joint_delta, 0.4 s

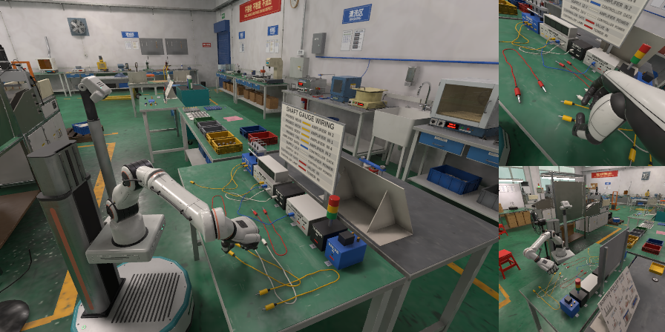R joints 43 38 60 7 111 -115, 603 -287 883, -13 27 -95, 79 61 6, 9, tips 24 45 154, 25 89 157, 9 62 105, -14 57 94, -31 55 85. Torso joints 295. Base. Camera 622 -1019 1554, 4 91 -42, 100 -4 0

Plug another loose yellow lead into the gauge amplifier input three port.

R502468605538425488499t500500500i500500500m500500500r500500500l501500499 B500500500
